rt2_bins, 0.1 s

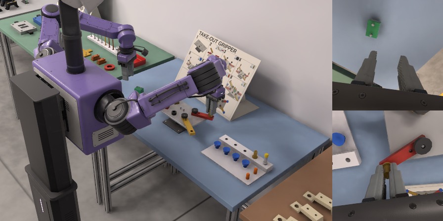R 542 -209 960, 0 0 -100, 0 100 0, 12. L 444 242 971, 1 0 -100, -91 -42 0, 40. Base. Camera -562 -1171 1938, 55 62 -56, 75 -66 1

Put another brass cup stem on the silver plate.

0 128 128 126 128 128 128 254 128 128 128 128 128 128 146 128 128 128
